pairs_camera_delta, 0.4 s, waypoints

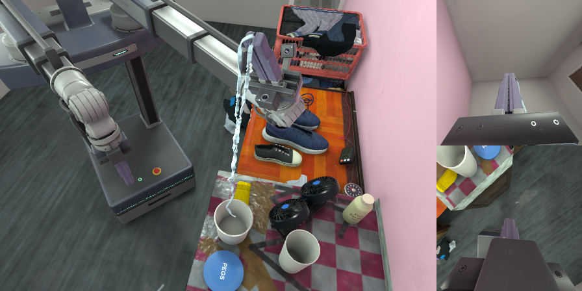R -241 92 711, 12 73 67, -85 43 -31, 0. L 47 -128 330, -39 -22 -90, -85 -28 44, 1. Camera 912, -1 -61 -80

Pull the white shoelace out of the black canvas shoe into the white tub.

R: grip=+1 | L: position x=+8 y=+46 z=+63 rotation rx=+18.5 ry=+15.2 rz=-11.6 grip=-1
